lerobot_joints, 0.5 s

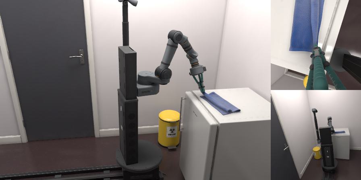R joints 52 -61 12 130 -57 48 71, 467 -210 913, 16 -44 -88, -65 -72 24, 5. Torso joints 684. Base. Camera -541 -1755 1678, 26 88 -39, 96 -28 -1
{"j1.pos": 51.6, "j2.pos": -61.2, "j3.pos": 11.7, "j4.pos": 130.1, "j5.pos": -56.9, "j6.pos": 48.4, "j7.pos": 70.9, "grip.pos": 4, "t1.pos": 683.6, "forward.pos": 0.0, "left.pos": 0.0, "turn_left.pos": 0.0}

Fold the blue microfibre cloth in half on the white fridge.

{"j1.pos": 48.3, "j2.pos": -53.3, "j3.pos": 10.8, "j4.pos": 116.5, "j5.pos": -51.8, "j6.pos": 59.3, "j7.pos": 51.1, "grip.pos": 0, "t1.pos": 683.6, "forward.pos": 0.0, "left.pos": 0.0, "turn_left.pos": 0.0}
